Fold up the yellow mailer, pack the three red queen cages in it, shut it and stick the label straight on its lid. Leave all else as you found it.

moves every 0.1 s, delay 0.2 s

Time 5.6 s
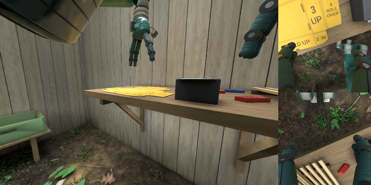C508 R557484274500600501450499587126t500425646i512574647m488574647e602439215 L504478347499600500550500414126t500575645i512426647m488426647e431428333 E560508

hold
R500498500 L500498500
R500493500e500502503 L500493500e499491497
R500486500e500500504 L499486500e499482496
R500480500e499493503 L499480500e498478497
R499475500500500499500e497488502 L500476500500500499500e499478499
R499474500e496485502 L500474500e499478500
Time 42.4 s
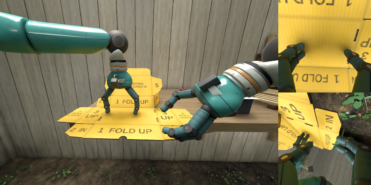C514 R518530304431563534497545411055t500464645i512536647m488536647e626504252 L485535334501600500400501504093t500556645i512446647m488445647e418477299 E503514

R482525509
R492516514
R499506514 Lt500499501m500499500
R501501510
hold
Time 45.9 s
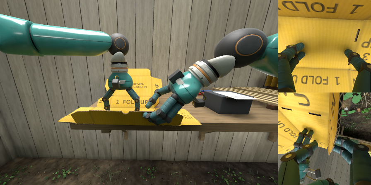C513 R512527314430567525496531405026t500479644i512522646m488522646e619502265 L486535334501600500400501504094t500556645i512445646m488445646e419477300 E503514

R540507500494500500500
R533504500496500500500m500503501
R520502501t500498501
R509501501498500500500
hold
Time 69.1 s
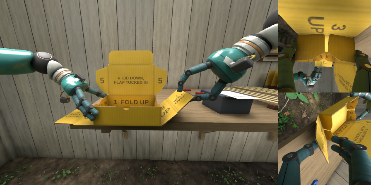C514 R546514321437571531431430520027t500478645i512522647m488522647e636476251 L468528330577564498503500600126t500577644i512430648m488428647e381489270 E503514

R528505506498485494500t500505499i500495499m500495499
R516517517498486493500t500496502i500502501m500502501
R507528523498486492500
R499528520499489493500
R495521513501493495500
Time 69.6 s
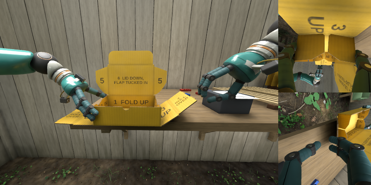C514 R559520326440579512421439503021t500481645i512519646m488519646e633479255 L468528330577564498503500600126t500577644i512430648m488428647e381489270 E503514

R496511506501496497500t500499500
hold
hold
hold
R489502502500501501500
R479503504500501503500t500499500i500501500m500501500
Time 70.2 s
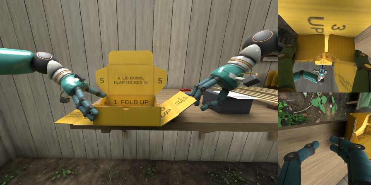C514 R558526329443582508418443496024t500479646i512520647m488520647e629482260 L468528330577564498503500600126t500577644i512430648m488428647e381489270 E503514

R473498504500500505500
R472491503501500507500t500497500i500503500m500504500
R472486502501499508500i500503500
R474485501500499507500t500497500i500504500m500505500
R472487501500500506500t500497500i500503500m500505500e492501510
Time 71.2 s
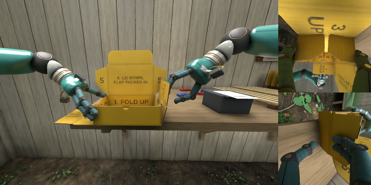C514 R531516331430571508429430496038t500472646i512526647m488528646e620487271 L468528330577564498503500600126t500577644i512430648m488428647e381489270 E503514

R483493500500500497500t500496500i500504500m500508500 Lt500497501i500504501m500501500
R482504500500500494500t500496500i500505500m500508500 Lt500501500i500499500m500499500
R482513500500501490500t500496500i500505500m500508501 Lt500502499i500498499m500498500
R482518501500501486500i500505500 Lt500503499i500497499m500497500
R487523501500501484500i500506501m500502501 Lt500503498i500496498m500497499
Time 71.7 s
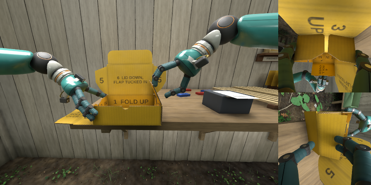C514 R521513331435575508424435496049t500467646i512530646m488535646e613484278 L468528330577564498503500600126t500579643i512428648m488426646e381489270 E503514

R492525500499502484500t500502500i500501501m500496500 L500501500500499500500t500494503i500502500m500499500
R496521500498502483500i500498501 L500501500t500485506i500506502m500508503
R498515501498501483500t500505500i500495500m500495500 Lt500476508i500514504m500516505
R498510502498501482500i500499500m500495500e475485517 Lt500470508i500520505m500525507
R498509502497502480500t500505500m500495500 Li500522505m500521506
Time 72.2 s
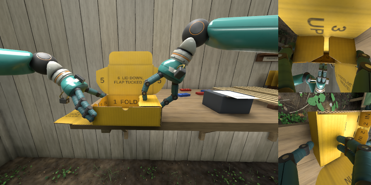C514 R516524331459591508409459499051t500467646i512535647m488536647e601481287 L468528330577564499502500600126t500577644i512428647m488424645e381489269 E503514

R498509501496502476500i500501500m500494500 Lm500518505
R498511500496501474500t500505500m500499500 Lt500475507i500520505m500517505
R499510500497500474500t500505498i500495499m500496499 Lt500478507i500516505m500514505
R501508500498501477500 Lt500480506i500515504m500512504
R502505500499501485500t500505498i500493499m500495499 Lt500482506m500511504
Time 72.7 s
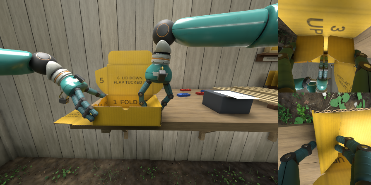C514 R516529331500600503400500503042t500473646i512534647m488531647e581473296 L468528330577564499501500600126t500576645i512428647m488427646e381489269 E503514

R503503500500500492500t500503500 Li500514504
R503501500500500496500m500497500 Lt500483505
R503501500t500502500i500497500m500497500
R503500500t500502500i500497500m500496500
R503500500t500502500i500496500
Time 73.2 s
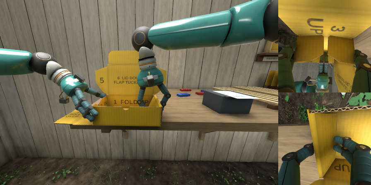C514 R518531331521598502402521503032t500479644i512528646m488528646e573472298 L468528330577564499501500600126t500576645i512428647m488427646e381489269 E503514

R503500500t500502500m500496500
R503500501t500502500m500495500 Lt500484505i500513504m500510504
R503500501i500496500 Lt500485505
R503500501i500496499
R503501500 Lm500511504
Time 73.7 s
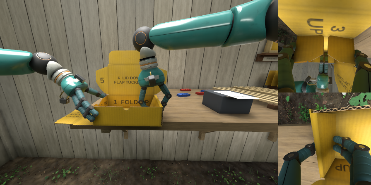C514 R519531331521598502402521503029t500482644i512528647m488527647e574472298 L468528330577564499502500600126t500576645i512428647m488426646e381489270 E503514

Lt500488504i500510503m500509503
R502504501 Lt500496501i500503501m500503501
R502507501 Lt500501500i500499500m500499500
R502508500m500495499 Lt500502500i500498499m500497499
R503509500 Lt500503499i500496498m500496498
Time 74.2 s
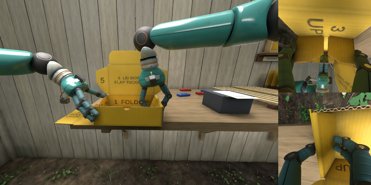C514 R519531331520598502402520503027t500482644i512527646m488526646e575472298 L468529330577564499502500600126t500577644i512428647m488426646e381489270 E503514

R502507500t500502499 Lt500504498i500495497m500496498
R501506500t500503499 Lt500510493i500487492m500489493
Rm500499501 L500499503t500514490i500484489m500486490
Rt500504498i500498500 L498498504t500511492
Rt500505498i500497500m500498500 L486497502i500492494
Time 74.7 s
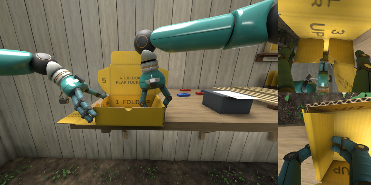C514 R519533331520598502402520503026t500481644i512525645m488523645e575473298 L468529330577564499502500600126t500585640i512419643m488418642e381489270 E503514

Rt500506498m500497500 L474495497499499500500t500485509i500504503m500505504
Rt500507498i500496500m500496500 L478483481493493500500t500483511i500511508m500511508
Rm500495500 L489472465487486501500m500512508e474465470
R502505500t500508497i500495499 L494470460485483501500t500489504i500511507m500513507e475456467
Rt500509497m500494499 L493473463484483500500t500491502i500512505m500513505e481455469
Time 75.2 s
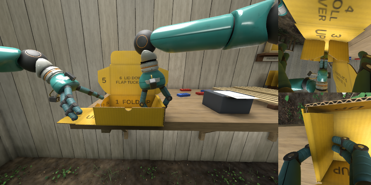C514 R519533331520598502402520503025t500481644i512524645m488523645e575473297 L459523325576564500494507600126t500580643i512416641m488416641e373480261 E503514

Rt500510497i500494499 L491479470484483500500i500512503m500511503
R501506500 L490484477484482500500t500498500i500511501m500511501
Rt500511496i500493499m500493499 L489490486484481500500t500499499i500513500m500513500
Rt500512495 L488496493483479499500t500497500i500512500m500512500
Rt500513495i500492498m500492499 L486500498481476497500t500490500i500512500m500512500
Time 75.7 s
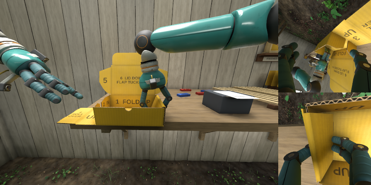C514 R519533331520598502402520503024t500482644i512523645m488523645e575473298 L455512308575566507461535585119t500570646i512434647m488434647e367458246 E503514

L483504501480473496500t500490500i500512500m500512500
Rt500514494i500491498m500491498 L480507502480472496500t500490500i500512500m500512500
L477510503481471496500t500492500i500512500m500512500
Rt500516493i500490498m500490498 L475514505481471496500t500492500i500512500m500512500
Rt500518493i500489497m500489498 L473517507481472496500t500491500i500512500m500512500
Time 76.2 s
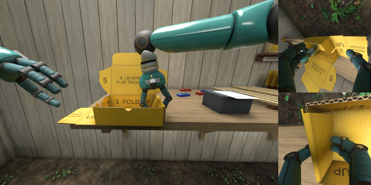C514 R519533331520598502402520503022t500482644i512522645m488522645e575473298 L446513308572567519433562540088t500558646i512452646m488453647e368443238 E503514

L475518508483476497500t500490500i500512500m500512500
Rt500519492i500488497m500488498 L478518508486480498500t500490500i500512500m500512500
L484514506490486498500t500490500i500512500m500512500
L490509504494491499500t500491500i500505500m500505500
R498504500t500517493i500489497m500489497 L495505502t500488500i500505500m500505500
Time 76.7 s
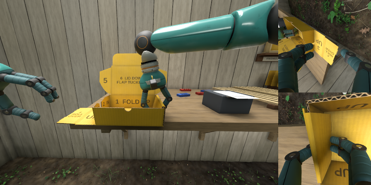C514 R520533331521598502402521504015t500486643i512518644m488518645e575473298 L433522312565570529430570487057t500544646i512470647m488470647e368441237 E503514

Lt500488500i500503500
Ri500489497m500490497 L500500500500500500500t500488500i500503500
Rt500512495i500489497m500489497 Lt500497499i500504499m500504499
Rm500490497 Lt500491497i500509498m500508498
Rt500509497i500492498m500493499 Lt500496499i500501500m500502500
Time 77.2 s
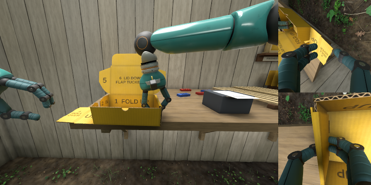C514 R520534331521598502402521504005t500492641i512515644m488514644e575473298 L431524312564571530432570480034t500528646i512476646m488477647e368442237 E503514

R498503499t500506498i500496498m500496499 Lt500491498i500503499m500504499
R497504499t500502500i500498499m500499500 Lt500501501i500496501m500496501
Rt500500501i500501500m500501501
Rt500500501
R498502499t500501499i500501500m500501500
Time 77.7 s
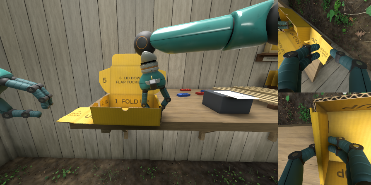C514 R519534331521598502402521504007t500490643i512514644m488514645e574473298 L431524312564571530432570481025t500522644i512480646m488480646e368442237 E503514

R499500499
R499496499t500500498i500503500m500503500
R499493500t500498499i500503500m500504500
hold
R500498500m500501500
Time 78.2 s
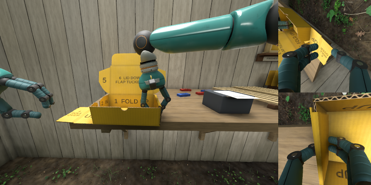C514 R519532331521598501402521503011t500489642i512517644m488516645e574473298 L431523312564571530432570481029t500524645i512478646m488478646e369442237 E503514

Rt500496501i500500501m500500501
Rt500494502i500501501m500501501
R500498500t500491502i500504501m500504501
R499487501500501501500t500492502i500504501m500504501
R499476501500502503500t500493501i500506501m500506500e504485500
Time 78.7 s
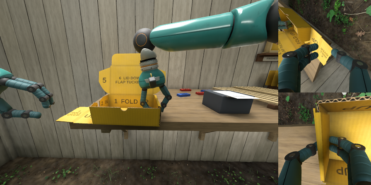C514 R519532331521598501402521503019t500482644i512519645m488519646e574472298 L431523312564571530432570481029t500524645i512478646m488478646e368442237 E503514

R501469500500502506500t500495501m500505500
R504469499501501508500
R512478499501500507500
R516489499501500506500t500499500
R512499499
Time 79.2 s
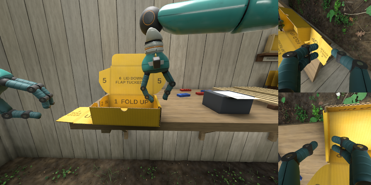C514 R521518331511599502401510506033t500475645i512524646m488525646e582466296 L431524312564571530432570481029t500524645i512478646m488478646e368442237 E503514

R504506499
R500509500500500500500
R499509500
R501510500i500503501m500501501
R501511500i500504502m500502502
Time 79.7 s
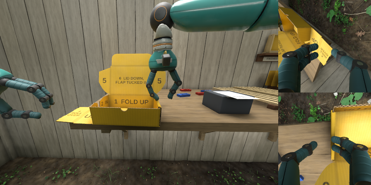C514 R524518331507600503400506506031t500474645i512522645m488523645e586467295 L431524312564571530432570481029t500524645i512478646m488478646e368442237 E503514

R502511500i500505503m500503502
R502510500i500506503m500504502
R503502500i500507504m500505503
R503493500i500508504m500506503
R501493500i500507503
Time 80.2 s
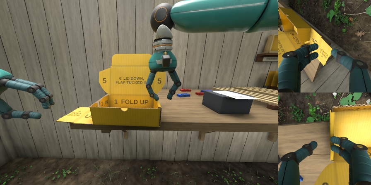C514 R524518331506600503400506506032t500474645i512522646m488523646e587467295 L431524312564571530432570481029t500524645i512478646m488478646e368442237 E503514

Ri500503501m500501500
Ri500498499m500498499 L500500500
hold
R499500501t500497500i500499498m500501499 L500503501
R491499500500500498500 L501518506500502500500
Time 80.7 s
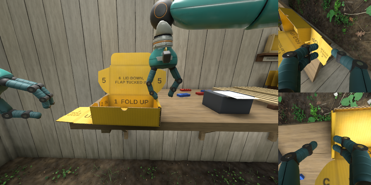C514 R524516331507600503400507506035t500474645i512527648m488526647e586466295 L431524312564571530432570481029t500524645i512478646m488478646e368442237 E503514

R484499500500500496500t500496501i500503500m500504500 L503532510500503500500
R483500500500500495500t500497500i500503500 L506534511500502500500
R488502500500501496500t500496500i500505500m500504500 L511525509
R494507500t500496500m500504500 L516514511
R497512500500500499500i500504500 L516505513
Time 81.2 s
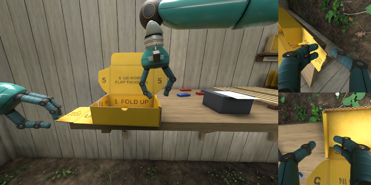C514 R518516330513599503401513507043t500469645i512529647m488529647e578465297 L434537317565570528431570483029t500524645i512478646m488478646e365461242 E503514

R497517500t500496500i500504500m500504500 L510501509
R496521500t500496500i500504500m500504500 L503500503
R493525500t500495500i500504500m500505500
R491528500t500497500m500503500e492511501
R494526501
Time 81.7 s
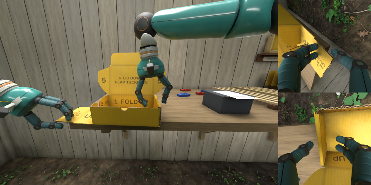C514 R515526331515599503401514507054t500464646i512535646m488535647e575470298 L438538320565571528431570483030t500524645i512478646m488478646e366466245 E503514

R498521501 L500498501
R500515500 L504486503
R501513499i500502501 L507474505
R502513499i500504502m500503501 L509468508
Ri500505502m500505501 L510465510e502486503
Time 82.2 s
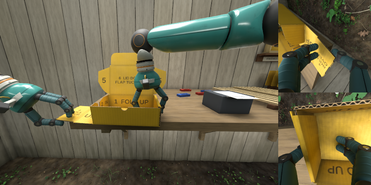C514 R513533331513599503401513507054t500462646i512533645m488534646e573473298 L439534321565571528431570483030t500524645i512478646m488478646e366465246 E503514

Ri500507503m500506502 L514465510e503488506
Ri500508503m500507502 L518467507t500499500
Ri500509503m500508502 L523470504t500498500
Ri500510503m500508502 L526474502
R503512499i500511504m500509502 L530478501t500497500
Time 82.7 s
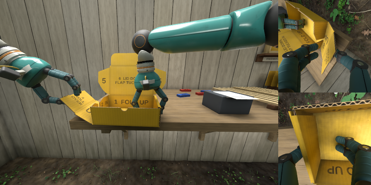C514 R513534331512599503401511507054t500462646i512533645m488533646e574474298 L448515325565571528431570483031t500526646i512478646m488478646e367459249 E503514

Rm500510502 L534483500
Ri500512504m500510502 L535488500t500497500
Ri500512504m500510502 L531493500
Ri500513503m500510502 L523496500
Ri500514503m500510502 L512499500
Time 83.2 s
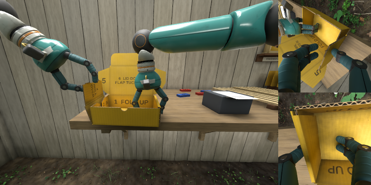C514 R513534331511599503401511507055t500462646i512534646m488535646e574474298 L465506324564571528430570483029t500524646i512478646m488478646e371463259 E503514

Rm500510501 L490503501
Ri500515503m500511501 L469506503
L460512504
Ri500516503 L461517504
L464520504t500500499
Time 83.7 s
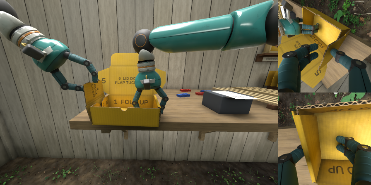C514 R513533331511599503401511507056t500462646i512534646m488536647e574474298 L460507324565571529431570483028t500522646i512478646m488478646e370462257 E503514

Ri500517502 L463520503500501500500t500498499i500502500m500502500e496490485
Rm500510501 L457510501499506502500t500496499
Ri500517502 L454498500499511504500t500492498i500505499m500505499
Ri500518502 L462498504499514505500t500499500i500501500m500501500
L473506510498515506500t500503501
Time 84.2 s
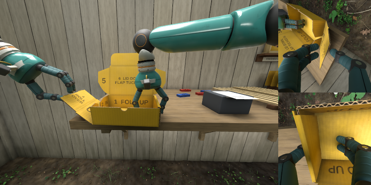C514 R513533331511599503401511506057t500462646i512535646m488537647e574474298 L435514325565573522428568489022t500519644i512480646m488480646e367456246 E503514

Ri500518502 L485519519498515507500
Ri500519502 L494530525499514508500
L502529521500510507500
Ri500520502 L506521513501507505500
Rm500509500 L505512506
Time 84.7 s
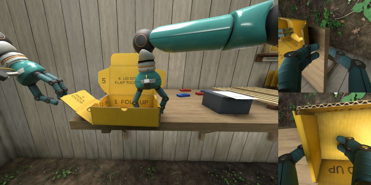C514 R513533331511599503401511506057t500462646i512535646m488538647e574474298 L428524333560580505420559507024t500521645i512480646m488480646e371471259 E503514

Ri500520501
Ri500521501m500508500 L500501501500500501500
hold
Rm500506501
Ri500521501m500505501
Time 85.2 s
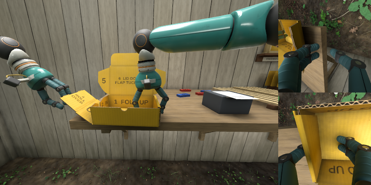C514 R513533331511599503401511506058t500462646i512536646m488540646e574474298 L429527334557582504418557510024t500521645i512480646m488480646e372473261 E503514

Rm500504501
Ri500522501 L499501502
Rm500503501 L498502503
hold
Ri500523501m500502501
hold
Rm500501501
Ri500524501 L507500502499500499500
L520499503499500496500
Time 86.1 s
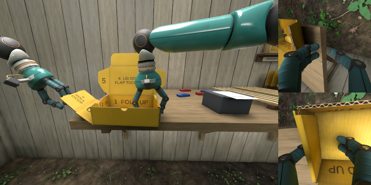C514 R513533331511599503401511506058t500462646i512536646m488539646e574474298 L429527334557582504418557510024t500521645i512480646m488480646e372474262 E503514

Rm500500501 L527497503499500494500t500501500i500498500m500498500e504504507
Ri500525501 L527492502500501493500
Rm500499501 L526488501500501493500t500503500i500497500m500496500
L526486500499500493500m500496500
Ri500526501m500498501 L528488500499500493500t500504500i500496500m500494500
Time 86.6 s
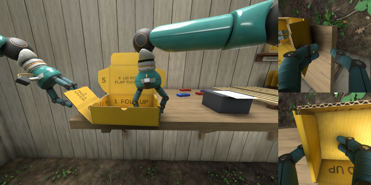C514 R513533331511599503401511506058t500462646i512536646m488539647e574474298 L439524335563577503423563510026t500522645i512479646m488479646e374475264 E503514

L529490500500501495500m500494500
Rm500497501 L527489500500501497500t500504500i500496500m500493500
Ri500527500 L523485499m500494500
Rm500497501 L519483499t500504500i500496500m500493500
Ri500528500m500496501 L517486499m500494501e505492508
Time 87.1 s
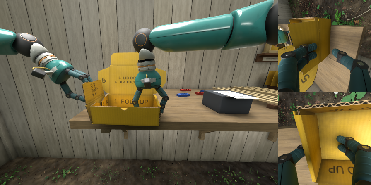C514 R513533331511599503401511506058t500462646i512535646m488539647e574474298 L455516334571571502430570511037t500527645i512474646m488472646e377477269 E503514

L516494500500499502500t500505500i500495500m500492501
Ri500528500 L517502500500499505500m500493501
Rm500496500 L518511500500499509500t500504500i500496500m500491500
Ri500528500 L518518500500499513500i500496500
L515523500501499516500t500502500m500496500
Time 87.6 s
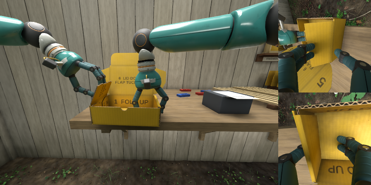C514 R513533331511599503401511506058t500462646i512536646m488538647e574474298 L465513333567574503426566510048t500533645i512469646m488466647e381474274 E503514

Rm500496500 L509526500501499516500i500498501m500503500
Ri500528500m500496500 L505523501500499516500t500498500i500503500
L503517501500499516500i500504500m500505500
Rm500499500 L502511502499499518500t500495500i500501500m500505500
Rm500502500 L502510502499499519500t500501500i500499500m500505500
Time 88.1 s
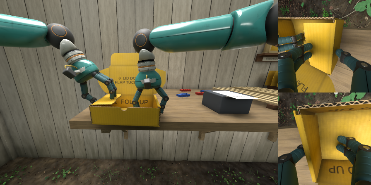C514 R513533331511599503401511506057t500462646i512537646m488535647e574474298 L470524332543590504410543509053t500534645i512465646m488463647e389474283 E503514

Rm500503500 L502510502498499522500m500505500
L502511502498499525500t500502500m500505500
Ri500527500 L502510502499499526500t500493499i500504500
L500509501500499524500t500492499
Ri500526500 L498507501500499518500t500493499i500505500
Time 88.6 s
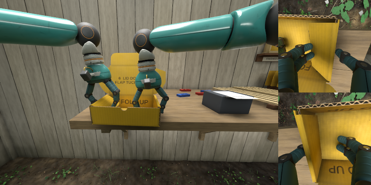C514 R513533331511599503401511506057t500462646i512538646m488536647e574474298 L470529333504600502400504507050t500534645i512465646m488469647e406471295 E503514

Rm500501500 L497505501500500511500t500495499i500505499m500503499e516495507
L497503501500500505500t500496499m500504499
Rm500502500 L497502501500500502500t500496500i500504500
Ri500525501 L496502501i500503500m500504500
L496501501i500503500
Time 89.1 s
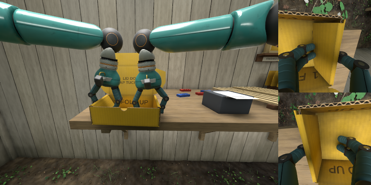C514 R513533331511599503401511506058t500462646i512538646m488536647e574474298 L469531333480598503402480506036t500525644i512471646m488472646e414470299 E503514

L496501502t500497500i500504500m500505500
L497501502
L497501502i500504499m500506499
Ri500524501 L497501502t500498500i500505499m500506499
Lt500498500m500506499
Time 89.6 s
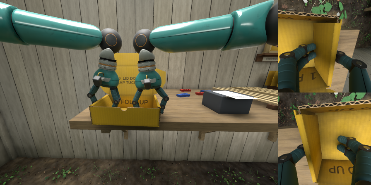C514 R513533331511599503401511506058t500462646i512538646m488537647e574474298 L467531333480598503402480506031t500521644i512473647m488473647e413470298 E503514

hold
R499501501500500500500 Lt500498500i500504500m500506499
L499501501
Ri500516500 Lt500497499i500504500m500505499
Ri500506500m500499500 Lt500495498i500504499m500505499
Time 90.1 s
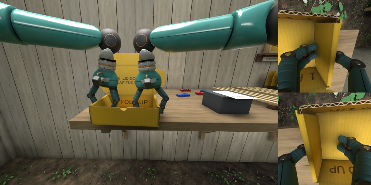C514 R513533332509600502401509506065t500462646i512551648m488538647e575474297 L467531333480598503402480506026t500519645i512476646m488477646e412470298 E503514

Ri500501500 Lt500493498i500504499m500505499
Ri500495500 Lt500492498i500505499m500506499
Ri500493501 Lt500491497
Ri500490501 Lt500490497i500506499m500507499
R502503500i500486500 Lt500489496i500507498m500508498
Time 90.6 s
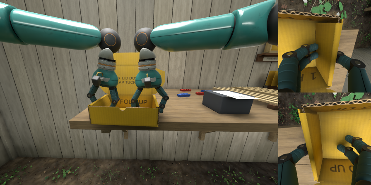C514 R513533331510599503401510506067t500462646i512555648m488537647e575474297 L467531333480598503402480506024t500519645i512478646m488478646e412470298 E503514

R503507499500500497500i500484500 Lt500489496m500509498
R503514497500500495500i500483499 Lt500488495i500509497m500510497
R504517496499501494500i500485499 L500503499500500501500t500488495m500511497
Ri500487500 L500506500t500487495i500510497
R506515498499500495500i500490501 L499508500i500510497m500512496
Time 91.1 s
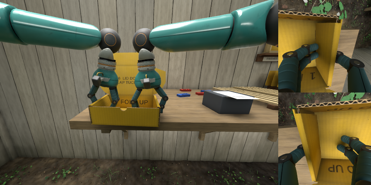C514 R513533331511599504401511506059t500462646i512541645m488537647e574474298 L467532333480598503402480506022t500517644i512478646m488478647e413470298 E503514

Ri500490502 L499510500t500486494i500511497m500513496
Ri500489502m500501501 L499511500t500485493
Rm500502501 L499512500t500484494i500512497m500514496
Ri500489502
Lt500482493i500513497m500514496
